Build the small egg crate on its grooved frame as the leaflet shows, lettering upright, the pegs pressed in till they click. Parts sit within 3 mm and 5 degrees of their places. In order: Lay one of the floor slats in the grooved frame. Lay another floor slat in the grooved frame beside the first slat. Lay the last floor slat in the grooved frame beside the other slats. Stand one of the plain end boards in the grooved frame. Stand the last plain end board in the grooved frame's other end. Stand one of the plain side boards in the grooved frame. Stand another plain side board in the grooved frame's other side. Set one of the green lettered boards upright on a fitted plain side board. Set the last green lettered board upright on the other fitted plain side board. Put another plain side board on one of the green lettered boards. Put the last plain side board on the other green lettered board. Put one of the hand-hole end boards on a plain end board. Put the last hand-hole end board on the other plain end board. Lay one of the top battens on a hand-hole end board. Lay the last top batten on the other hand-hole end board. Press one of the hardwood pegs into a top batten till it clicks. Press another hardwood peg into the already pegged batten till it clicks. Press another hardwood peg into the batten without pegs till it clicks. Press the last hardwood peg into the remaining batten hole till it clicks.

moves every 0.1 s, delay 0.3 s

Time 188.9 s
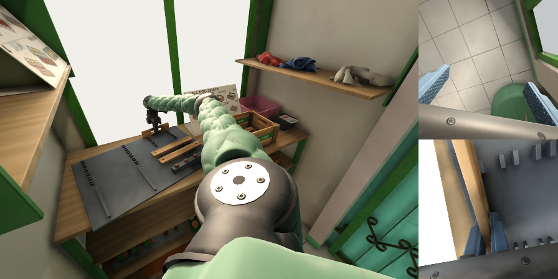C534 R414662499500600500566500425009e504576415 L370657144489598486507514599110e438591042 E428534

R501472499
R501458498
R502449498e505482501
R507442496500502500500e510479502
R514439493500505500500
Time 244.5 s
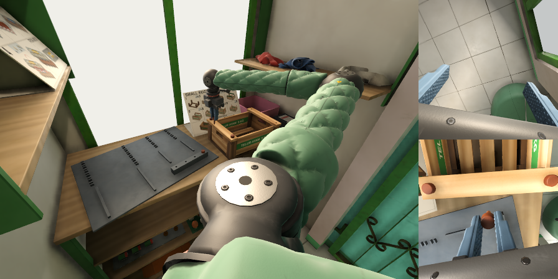C534 R513613462508600506562500421019e608547382 L369657145489598486507514599110e437592043 E428534

R545499545501503500500
R546499546501503500500
R547498547501503499500
R545498546501503499500e485506513
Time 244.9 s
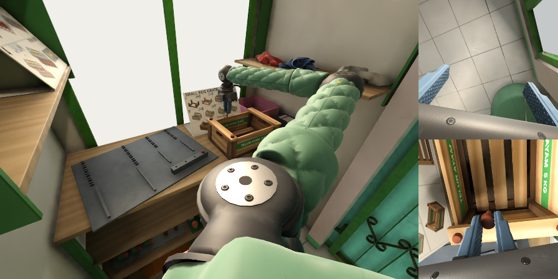C534 R533613482508600505557500418019e608547382 L369657144489598486507514599110e436592043 E428534

R545498546501503499500
R546498547501503500500
R543499544501503499500
R541499541501503499500
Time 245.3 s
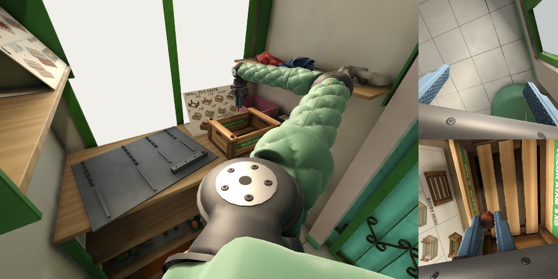C534 R553613503508600505554500416019e604549386 L369657144489598486507514599110e436592042 E428534

R535501535
R528502528502501499500
R519504519502501499500
R511505510501501499500
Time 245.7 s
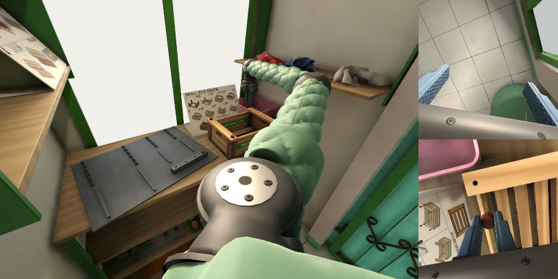C534 R569613519508600504550499413019e593551394 L369657144489598486507514599110e436592042 E428534

R505503504
R502499501
hold
hold
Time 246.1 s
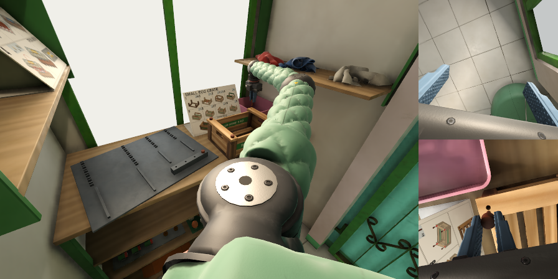C534 R579616528509599505549500413019e583553400 L369657144489598486507514599110e437592042 E428534

hold
hold
R500502498
R500505497
R500507497
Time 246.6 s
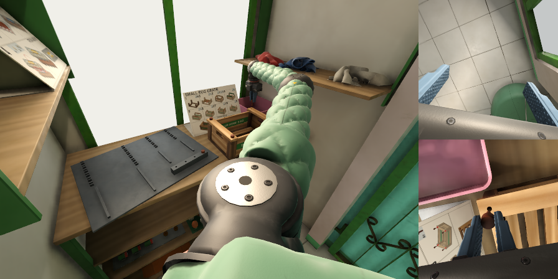C534 R579616529509599505549500413019e582554400 L369657144489598486507514599110e437592042 E428534

R500507498
R500507499
R500506499
R500504499
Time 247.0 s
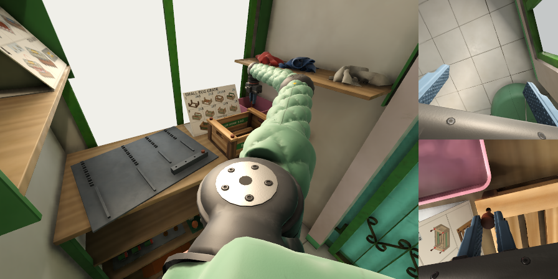C534 R579619528509599505549500413019e583554400 L369657144489598486507514599110e437592042 E428534

R501504498
R501505498
R501505498
R501504499
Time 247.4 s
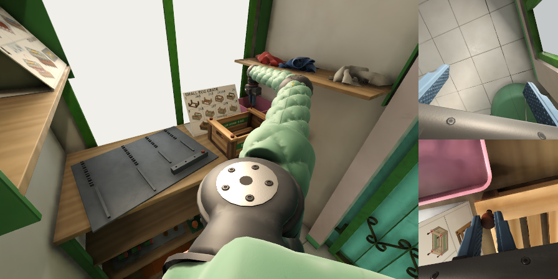C534 R578623529509599505549500413019e582555400 L369657144489598486507514599110e437592042 E428534

R501505499
R501506499
R501506499
R501506499
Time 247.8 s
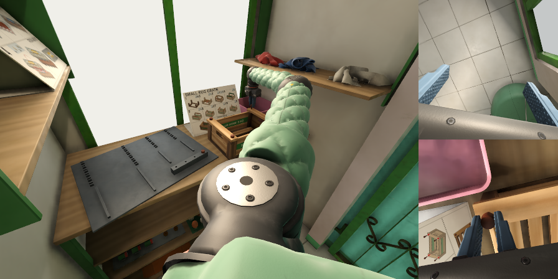C534 R579625529509599505549500413019e582555401 L369657144489598486507514599110e437592042 E428534

R501508499
R501510499
R501510499
R501508499
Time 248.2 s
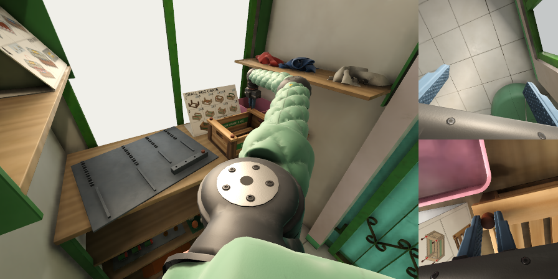C534 R579627529509599505549500413019e581556401 L369658144489598486507514599110e437592043 E428534

R501505499
R501505499
hold
R501503499
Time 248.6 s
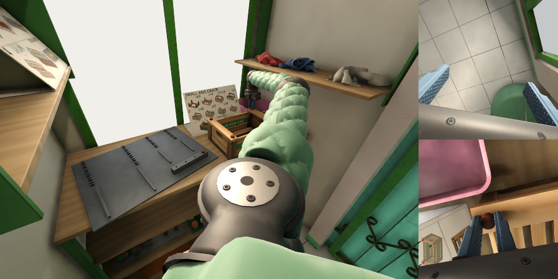C534 R579630529509599505549500413019e581557402 L369658145489598486507514599110e437592043 E428534

R501500499
R501498499
R501497499
hold
hold
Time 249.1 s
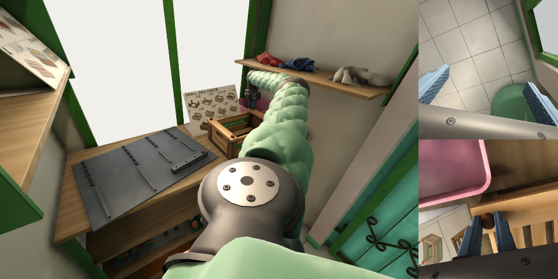C534 R579630529509599505549500413019e581557402 L369657145489598486507514599110e437592043 E428534

R501497499501500500515
R501496499
R500484498
R498471494500500500507
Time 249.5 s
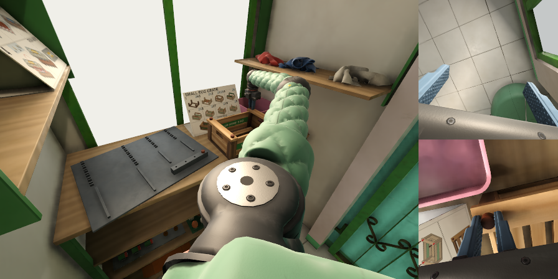C534 R579630528509599505549500413019e581556401 L369657144489598486507514599110e437592042 E428534

R486468482e521493487
R472475468500498501500e532492481
R464483458499497502500e534493478
R458491453499497502500
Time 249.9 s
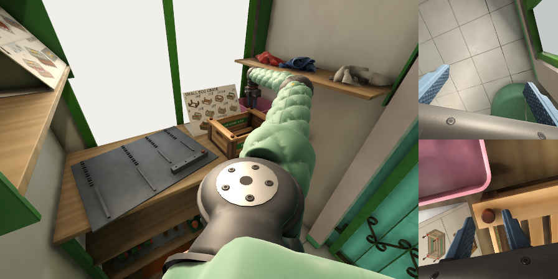C534 R578624528509599505549500413041e583555399 L369657144489598486507515599110e437592042 E428534

R455497453499497502500
R454499451498497502500
R455500452498496502500
R455499450498496502500e514499488
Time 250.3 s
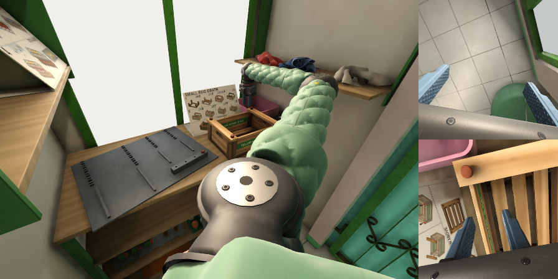C534 R563616512508600505551501414041e598551390 L369657144489598486507514599110e436592042 E428534

R456499450498496502500e510501492
R455499451498496502500e508501493
R454499450498496502500
R454499450498496502500
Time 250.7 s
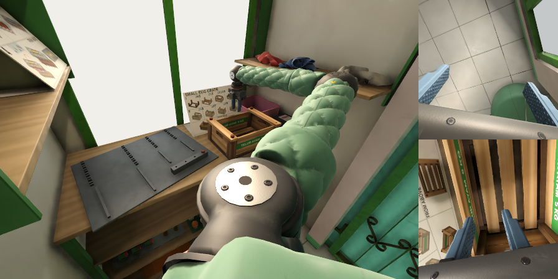C534 R546617495506600505555501417041e607548383 L369657144489598486507514599110e436592042 E428534

R455499450498496502500e500502500
R456500451498497502500e498503502
R456501451498497502500e496503504
R456505451498497502500e491502508
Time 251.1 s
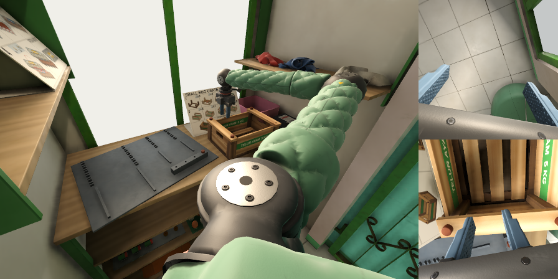C534 R524617472503600503561501420041e610548380 L369657144489598486507514599110e436592043 E428534

R461518457498497501500e491504509
R467530463498498501500
R480535477499499501500
R490535487
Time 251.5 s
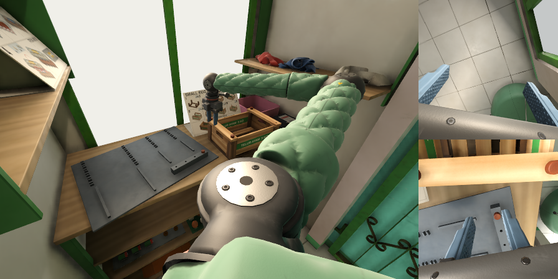C534 R506618452501600502564500423041e609548382 L369657145489598486507514599110e436592043 E428534

R497527494
R499518496
R500508498
hold
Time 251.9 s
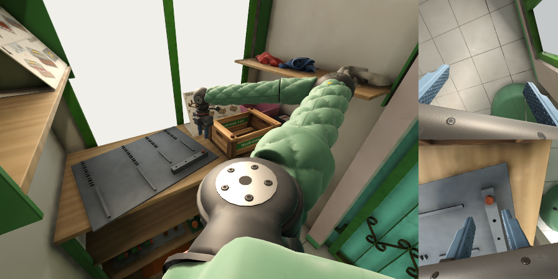C534 R496632442501600500566500425041e605549385 L369657145489598486507514599110e437592043 E428534

hold
hold
hold
R500512499502500498497e496504504
R500525498504500496500
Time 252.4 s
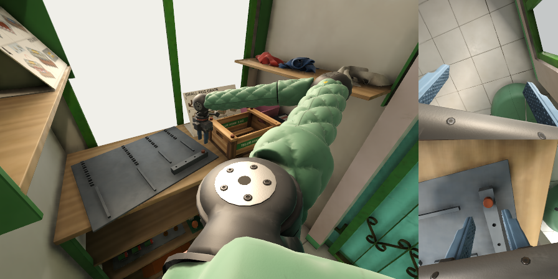C534 R495638441500600500566500425041e604549386 L369657145489598486507514599110e437592043 E428534

R500530499504499496500
R501528500504500496500
R501523499503500497500
R501517498
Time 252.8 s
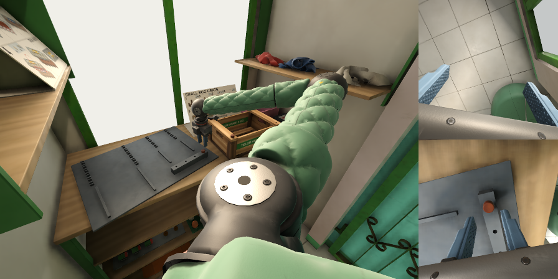C534 R495645441504600504566500425038e601550388 L369657145489598486507514599110e437592043 E428534

R502511499
R501505499e498506502
Re499505501
R500499499
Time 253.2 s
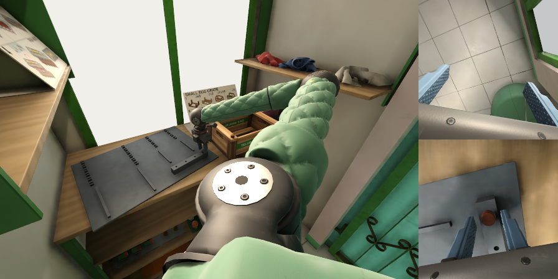C534 R495655441508599507566500425038e597549391 L370657144489598486507514599110e437592042 E428534

hold
R500499499500500500463
hold
hold
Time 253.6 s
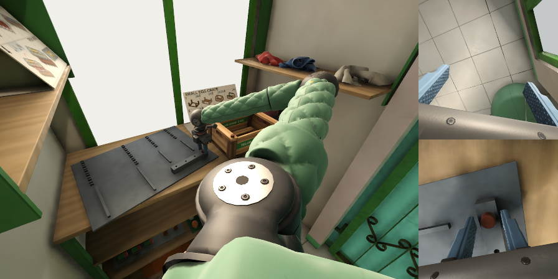C534 R495655441507600507566500425038e597550391 L369657145489598486507514599110e437591042 E428534

hold
hold
hold
hold
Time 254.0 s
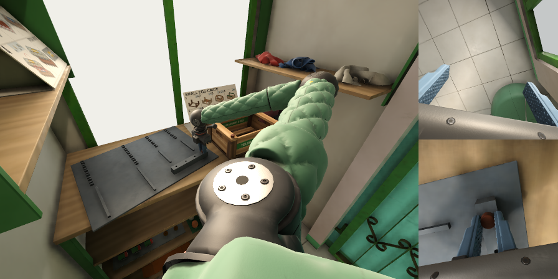C534 R495656441508600507566500425020e597550392 L369657145489598486507514599110e437591042 E428534

hold
R501486499
R501473499
R502461499
R503452499e512498491
R507445500e514500489
R513440504500501500500e517496486
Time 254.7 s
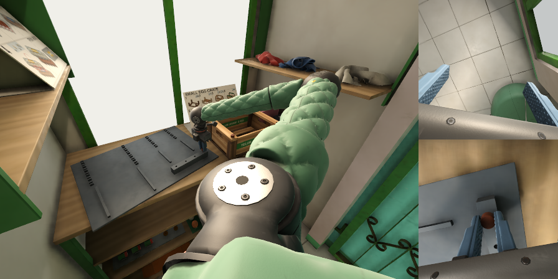C534 R495651441507600507566500425019e598549390 L370657144489598486507514599110e437591042 E428534

R525444508e519494483
R537451511500502500500e523496479
R547466515500502500500
R556480518500503500500
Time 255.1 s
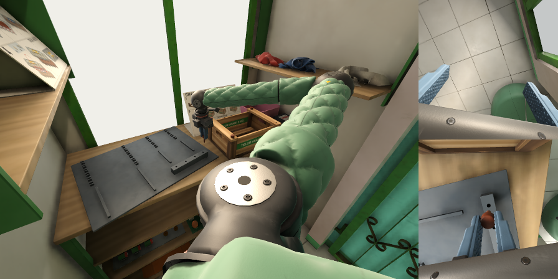C534 R498628442507600507566501425019e605548385 L369657145489598486507514599110e437592043 E428534

R560490520500503500500e524496474
R561496520500504500500e521499476
R561498520500504499500e518497478
R560498520500503499500e516496479
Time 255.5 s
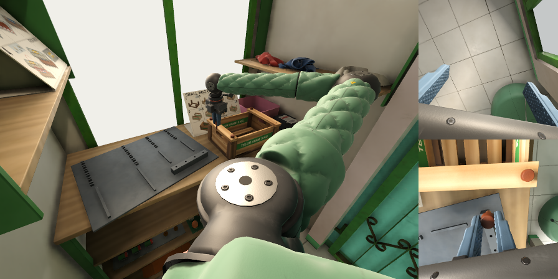C534 R517614449507600506563500422019e616545374 L369657145489598486507514599110e437592043 E428534

R561498520501504500500e515498480
R561498520501504500500e514500481
R561498519500504499500e510500486
R561499519500504499500e509501487
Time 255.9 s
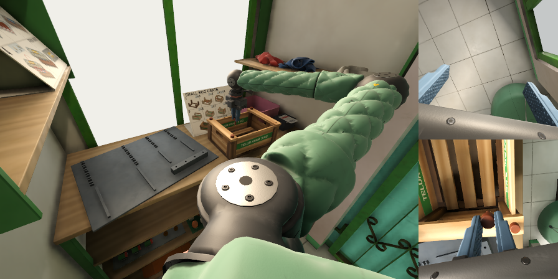C534 R543613458508600505559500419019e624544364 L369657145489598486507514599110e436592043 E428534

R561498520501504500500e507501490
R561499520501503500500e505501493
R559498519501503500500e504501494
R555499518501503499500e502504498
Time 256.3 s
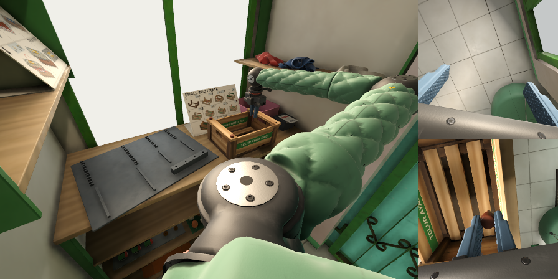C534 R569613467508600505554500416019e629544357 L369657145489598486507514599110e436592043 E428534

R544501514500502499500
R536503511
R523504508501501500500
R515504505
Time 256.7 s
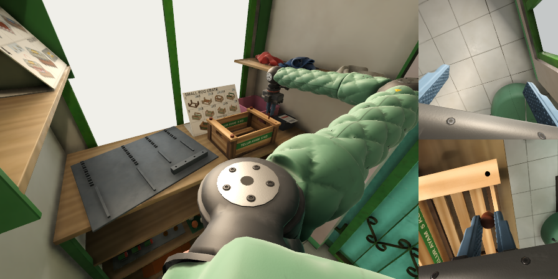C534 R594613475508600505550500413019e631546354 L369657145489598486507514599110e436592043 E428534

R506502501
R502500499
R500499498500500499500
hold
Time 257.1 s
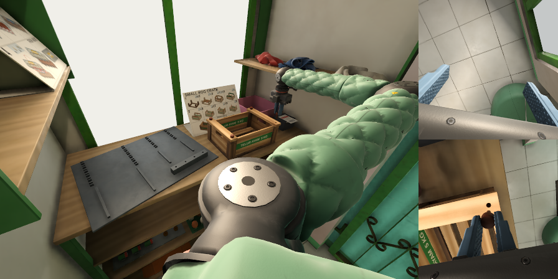C534 R605616479508600505549500413019e631548355 L369657145489598486507514599110e436592043 E428534

hold
R501501500
R501505500
R500508499
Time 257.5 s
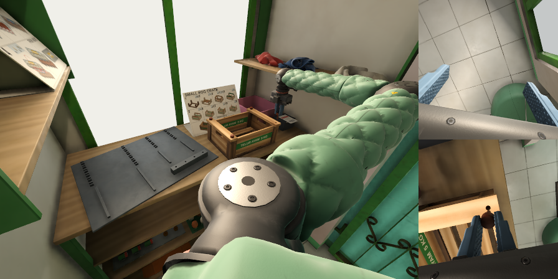C534 R606616479509599505549500413019e631547355 L369657145489598486507514599110e436592043 E428534

R500508499
R500506499
R500505499
R501505498
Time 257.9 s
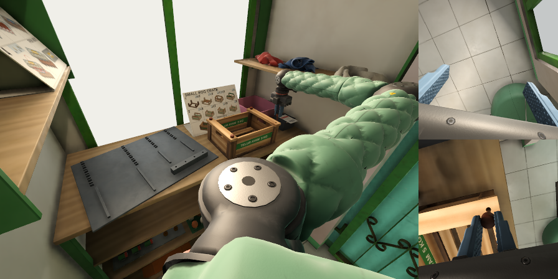C534 R606619479509599505549500413019e630548355 L369657145489598486507514599110e436592043 E428534

R501505498
R500505499
R500505499
R500505499
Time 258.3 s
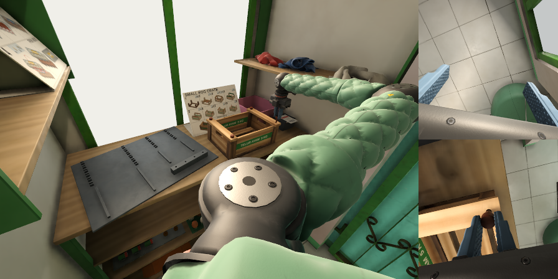C534 R606622479509599505549500413019e630549356 L369657145489598486507514599110e436592043 E428534

R500505498
R500506499
R501507499
R501507499
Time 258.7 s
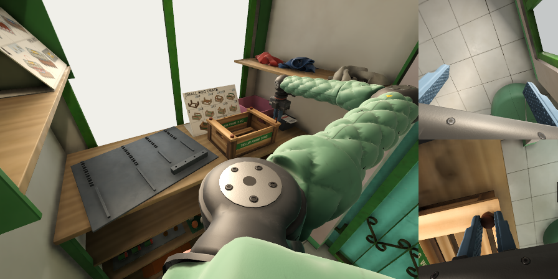C534 R606625479509599505549500413019e630550356 L369657145489598486507514599110e436592043 E428534

R500508499
R500510499
R501511499
R501510499
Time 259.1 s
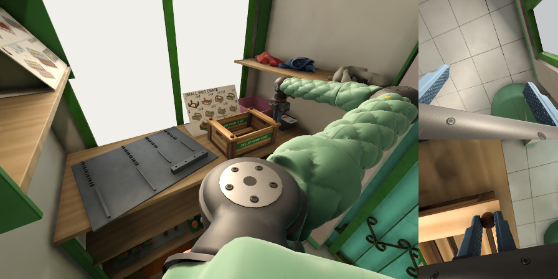C534 R606627480509599505549500413019e630551357 L369657145489598486507514599110e436593043 E428534

R501508499
hold
hold
R501503499
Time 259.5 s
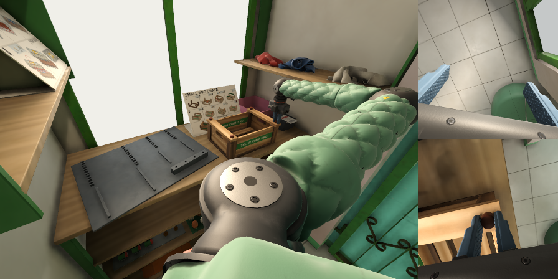C534 R606630480509599505549500413019e630552357 L369657145489598486507514599110e436593043 E428534

R501501499
R501499499
R501497499
hold
hold
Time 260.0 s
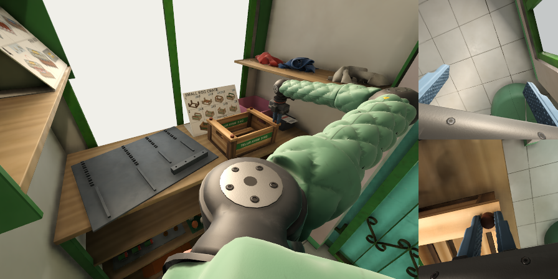C534 R606630479509599505549500413019e630552357 L369657145489598486507514599110e436593043 E428534

R501498499500500500515
R500496499500500500540
R499485498500500500540
R494473497500500501522
R481467496e500493499
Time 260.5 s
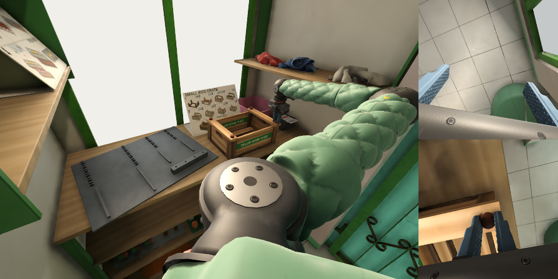C534 R606630479509600505549500413019e630552356 L369657145489598486507514599110e436592043 E428534

R467468494499500502500
R455470493498500503500
R452474493498500503500
R451475492498500503500
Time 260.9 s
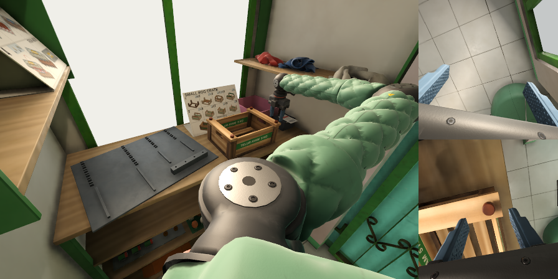C534 R602621478508600505549500413060e630549356 L369657144489598486507514599110e436592043 E428534

R452475492498500503500
R457477493e492500511
R463480493499500502500e492501511
R471484494499500502500
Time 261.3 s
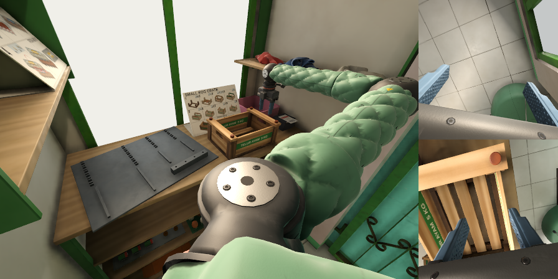C534 R585611476504600503549500413060e628545359 L369657145489598486507514599110e436592043 E428534

R479488496499500502500
R489493497
R497497498
hold
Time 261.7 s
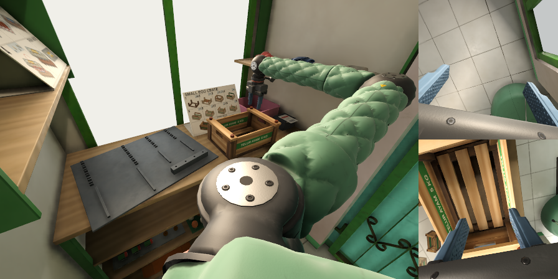C534 R566601474501600501549500413060e625544363 L369657145489598486507514599110e436592043 E428534

hold
hold
hold
hold
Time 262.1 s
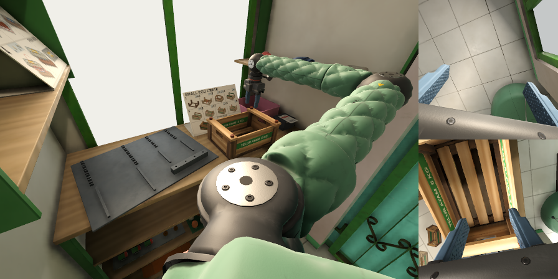C534 R562599473500600500549500413060e624544364 L369657145489598486507514599110e436592043 E428534

hold
hold
hold
hold
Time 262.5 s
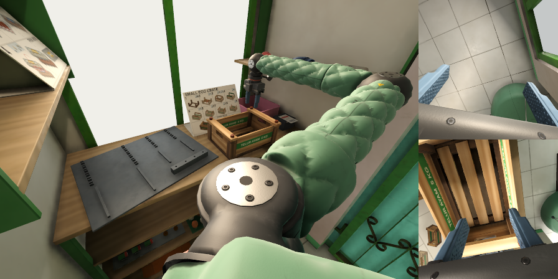C534 R562599473500600500549500413060e624544364 L369657145489598486507514599110e436592043 E428534

hold
hold
hold
hold
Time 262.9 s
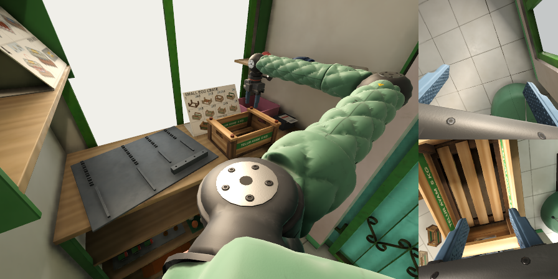C534 R562599473500600500549500413060e624544364 L369657145489598486507514599110e436592043 E428534

done
